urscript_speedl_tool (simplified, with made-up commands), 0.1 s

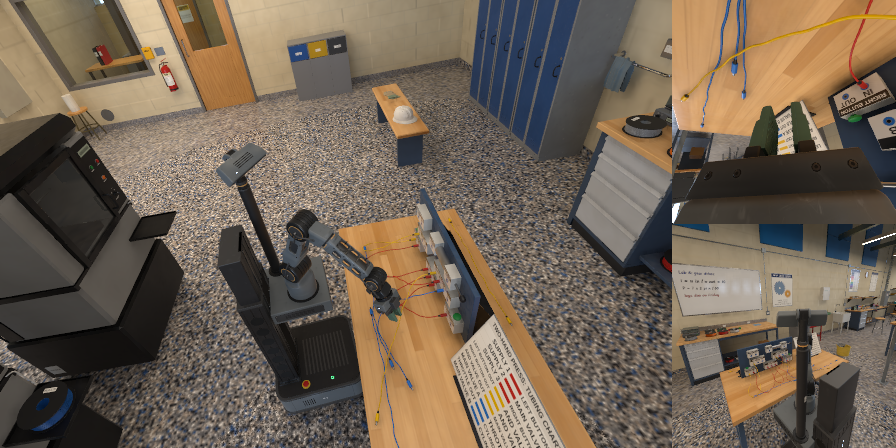R 56 1153 752, 31 92 -25, 64 -1 77, 20. Base. Camera 1327, -10 65 75, 99 15 0

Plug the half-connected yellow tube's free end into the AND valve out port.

speedl(in_tool([-0.031, -0.202, 0.051, 0.31, -0.02, 0.66]), a=5)
rq_move(202)
set_base([0.000, 0.000, 0.00])
